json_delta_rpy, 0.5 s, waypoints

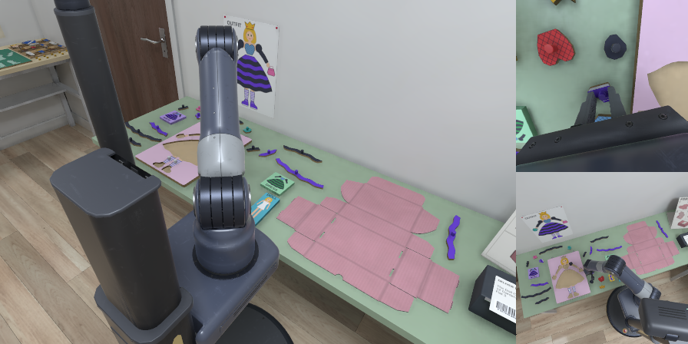R 404 315 22, 0 0 -100, -23 97 0, 24. Base. Camera -304 -357 763, 64 46 -61, 60 -80 2

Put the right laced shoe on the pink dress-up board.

{"arm": {"position": {"x": -0.5, "y": 0.1, "z": -0.1}, "grip": 0.00}}
